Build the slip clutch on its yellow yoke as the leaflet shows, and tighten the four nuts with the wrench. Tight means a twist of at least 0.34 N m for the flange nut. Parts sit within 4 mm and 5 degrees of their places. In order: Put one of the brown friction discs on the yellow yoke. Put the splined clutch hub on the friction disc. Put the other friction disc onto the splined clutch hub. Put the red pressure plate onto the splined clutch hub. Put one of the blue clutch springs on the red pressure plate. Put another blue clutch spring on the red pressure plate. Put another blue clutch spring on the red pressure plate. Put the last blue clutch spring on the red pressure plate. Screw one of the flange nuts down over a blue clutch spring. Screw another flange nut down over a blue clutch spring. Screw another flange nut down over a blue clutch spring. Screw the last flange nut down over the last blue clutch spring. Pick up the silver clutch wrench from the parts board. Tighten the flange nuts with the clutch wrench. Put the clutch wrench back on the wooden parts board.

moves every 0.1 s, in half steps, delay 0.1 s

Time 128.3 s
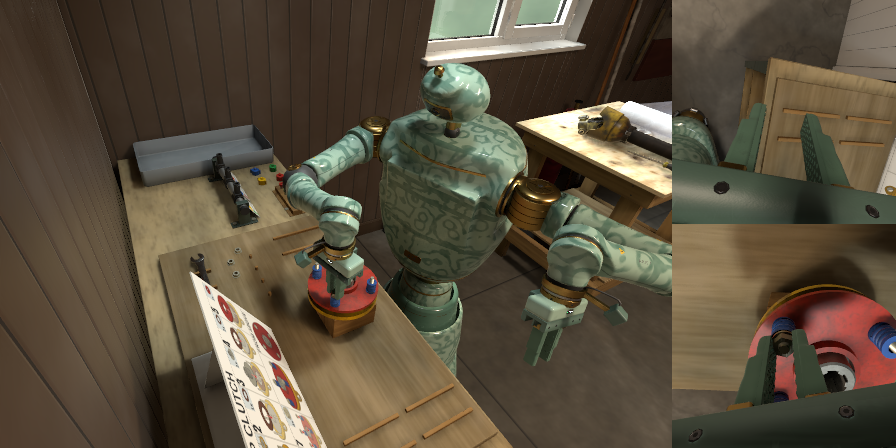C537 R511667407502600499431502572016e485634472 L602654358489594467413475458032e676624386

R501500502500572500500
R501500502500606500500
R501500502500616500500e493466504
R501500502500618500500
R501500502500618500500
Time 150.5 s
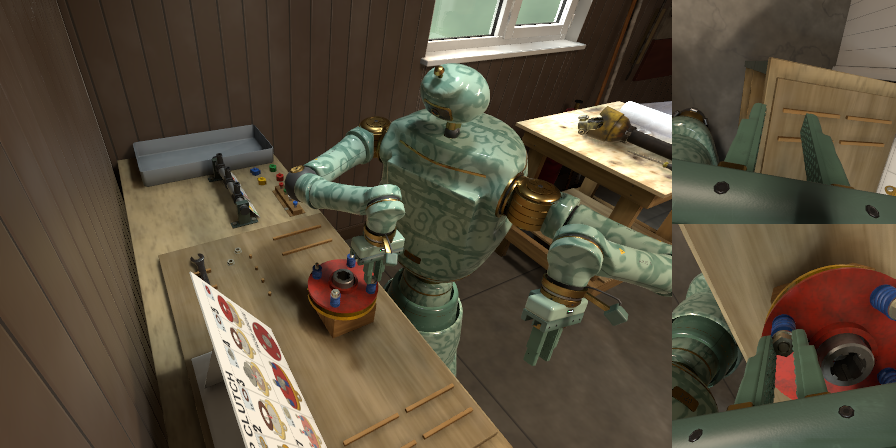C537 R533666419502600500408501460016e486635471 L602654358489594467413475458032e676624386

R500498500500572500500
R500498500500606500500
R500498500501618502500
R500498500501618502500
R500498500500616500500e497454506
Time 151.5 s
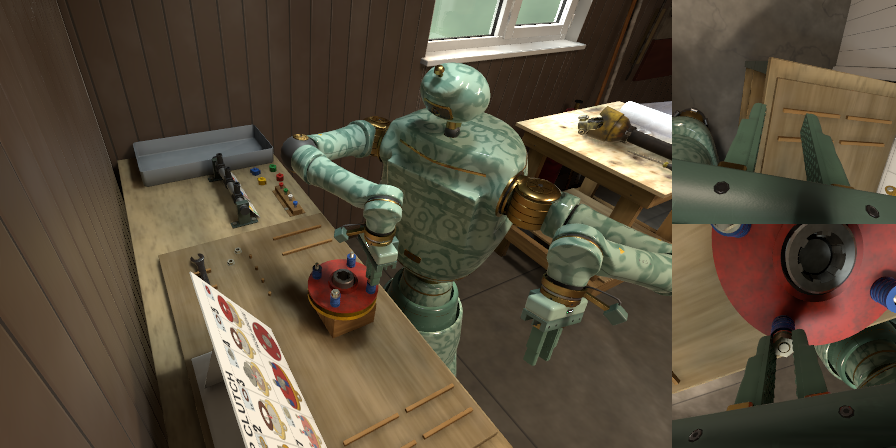C537 R533666419502600500489500599016e485610474 L602654358489594467413476458032e676623386

R501498502501616502500
R501498502500618500500
R500498500502616499500
R501498502502616499500
R501498502500618500500
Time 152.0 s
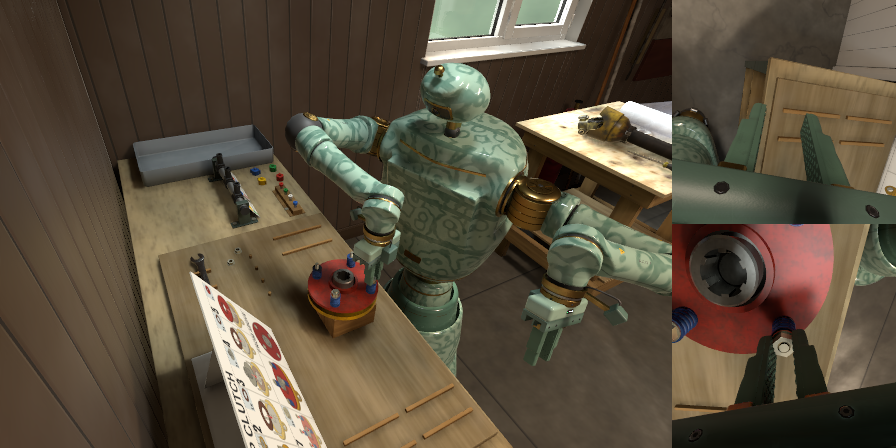C537 R533667419502600500583498556016e489597475 L602654358489594467413475458032e676623386

R501498502500618500500
R501498502500616500500
R501498502502616499500
R500498500502618499500e529466502
R500498500500618500500e514484501
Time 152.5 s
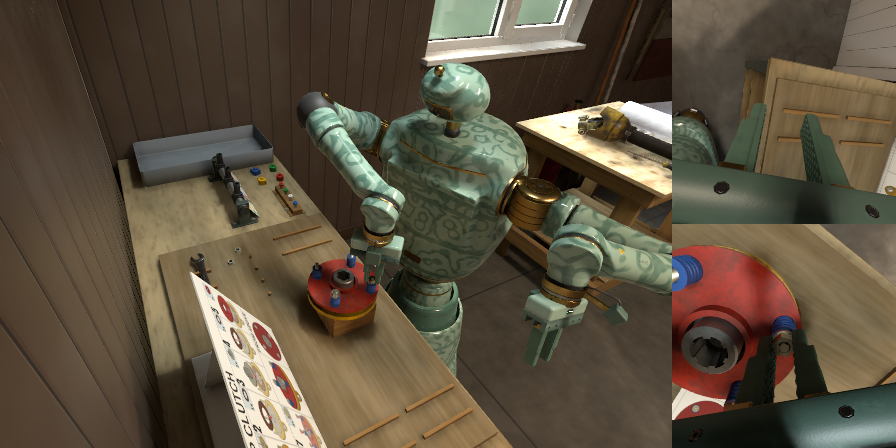C537 R534667418502600499588498452016e497585476 L602654358489594467413476458032e676624386

R502498499500616500500e504496500
R502498499500616500500e506496499
R502500499500618500500
R500498500500592500500
R500498500500544500500
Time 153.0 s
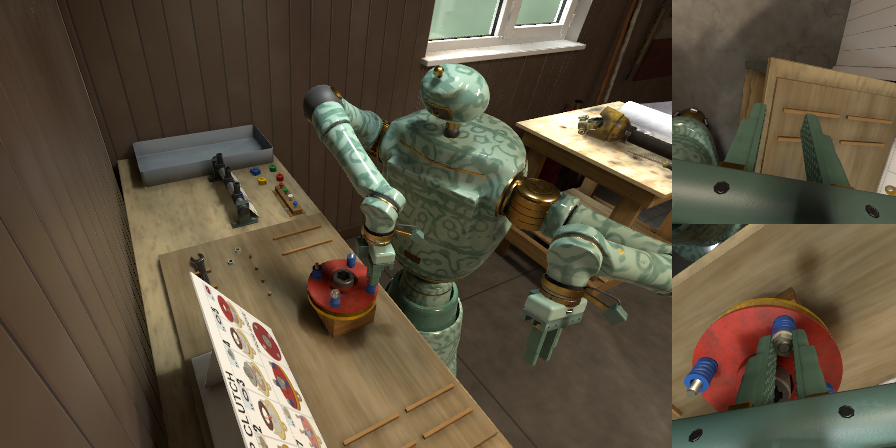C537 R534667418502600499500499400016e501581477 L602654358489594467413475458032e676624386

R500498500500512500500
hold
hold
R502498499500498500512
hold
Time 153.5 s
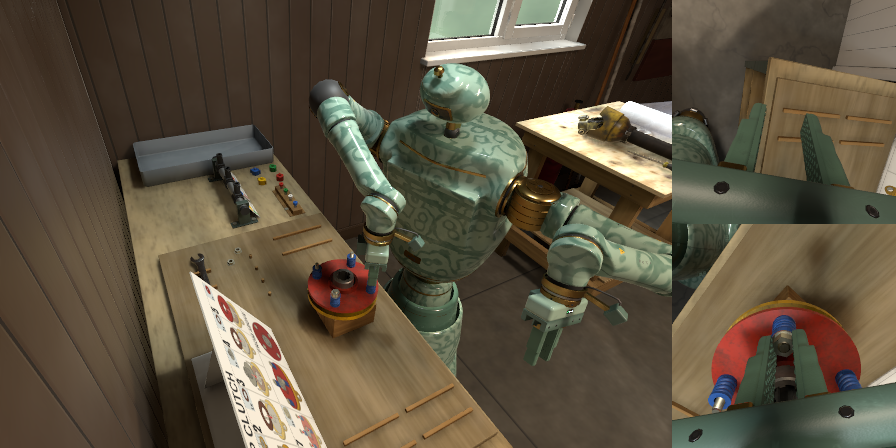C537 R534667418502600499489499401019e501581477 L602654358489594467413475458032e676624386

R501500502
hold
R499500503500474500500
R501500502500428500500
R500500500500396500500
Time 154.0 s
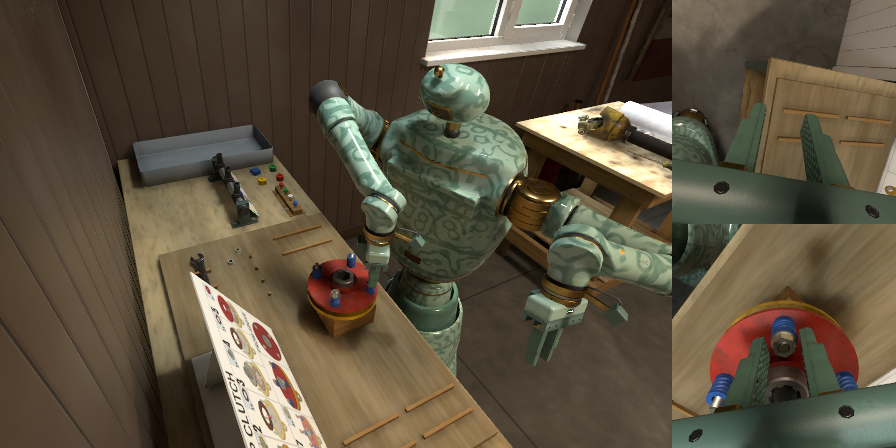C537 R534667418502600499504499400028e498584476 L602654358489594467413475458032e676624386

R500498500500384500500
R501498502500382500500
R501500502500382500500
R501500502500382500500
R500500500500384500500
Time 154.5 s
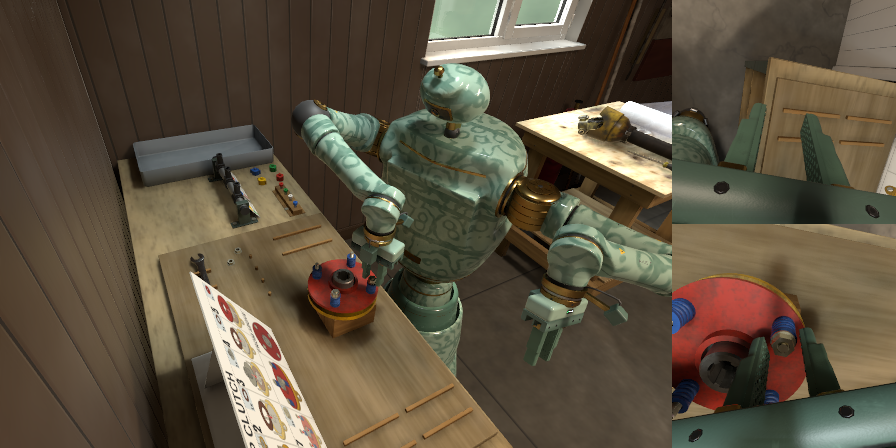C537 R534667419502600499590498456028e489597475 L602654358489594467413475458032e676624386

R500500500500384500500
R501500502500382500500
R501500502498382501500
R501500502498384501500
R501500502500384500500
